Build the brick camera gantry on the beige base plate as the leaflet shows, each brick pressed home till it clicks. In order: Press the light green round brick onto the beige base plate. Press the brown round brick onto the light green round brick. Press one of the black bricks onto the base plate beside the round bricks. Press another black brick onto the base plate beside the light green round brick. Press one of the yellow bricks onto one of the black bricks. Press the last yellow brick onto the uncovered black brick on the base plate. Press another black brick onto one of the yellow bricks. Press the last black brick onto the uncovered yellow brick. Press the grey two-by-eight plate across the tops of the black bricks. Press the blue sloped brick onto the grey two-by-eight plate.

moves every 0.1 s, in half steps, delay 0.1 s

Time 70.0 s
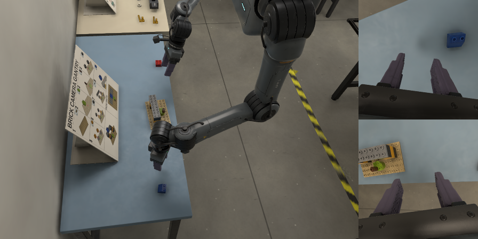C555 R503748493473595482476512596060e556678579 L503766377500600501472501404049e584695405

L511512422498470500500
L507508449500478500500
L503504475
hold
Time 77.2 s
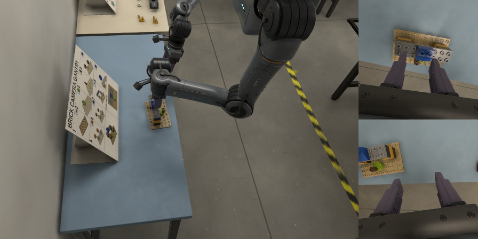C555 R503748493473595482476512596060e556678579 L498751446489599504477493597043e574695404

L549486445510502525500e563472332
L544492452509502523500e544450322
L539494460509500519500e523440347
L532498471508500513500
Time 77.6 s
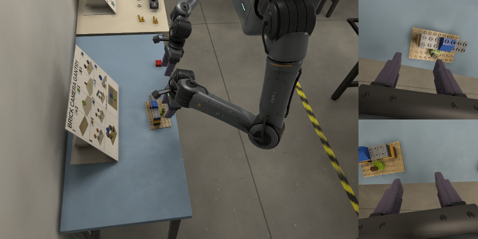C555 R504748493473595482476512596060e556678579 L508748435473596510479484596060e584686369

L516500484
hold
L500500502500500502500
hold
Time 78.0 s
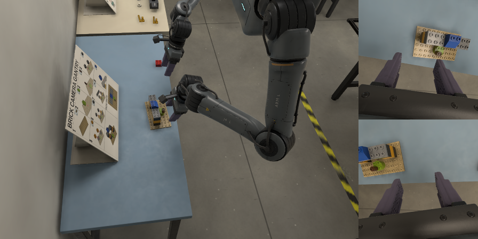C555 R503748493473595482476512596060e556678579 L510748433470594512480481596060e585682361

hold
hold
hold
hold
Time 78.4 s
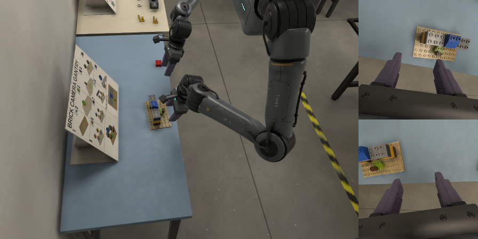C555 R503748493473595482476512596060e556678579 L510748433469594512480481596060e584681361

hold
hold
hold
hold
